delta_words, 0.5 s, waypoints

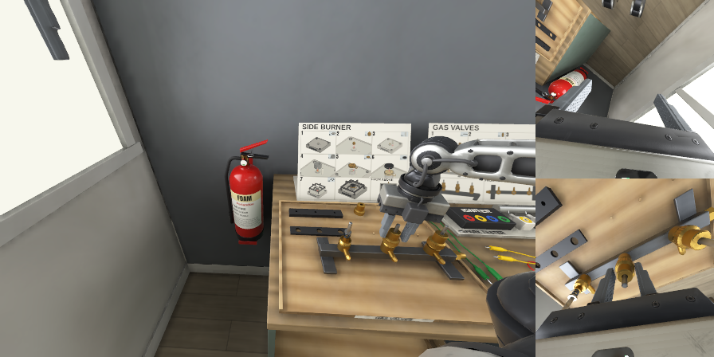R 307 356 322, 0 100 0, 95 0 -31, 35. L -287 -13 226, 0 100 0, -88 0 -48, 110. Base. Head -29 32. Camera 463, 0 52 85, 100 0 0

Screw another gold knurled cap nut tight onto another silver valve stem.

R right 0 ccw 60 L right 0 B500500500
